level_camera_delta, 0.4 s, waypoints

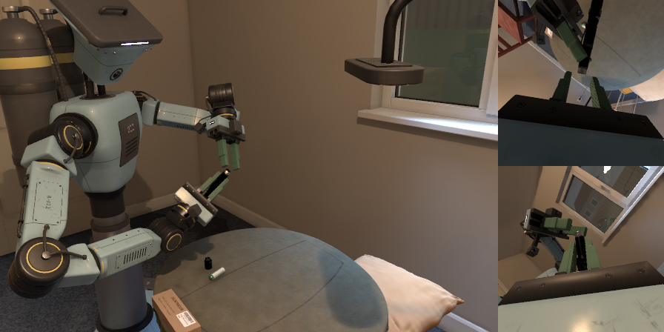R -88 384 1029, 65 -47 59, 72 63 -29, 17. L -61 344 1040, 11 79 -60, 60 43 67, 36. Camera 610, -1 32 95, 100 3 0

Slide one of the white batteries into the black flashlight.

R497497498500500500483 L498474518500500500500
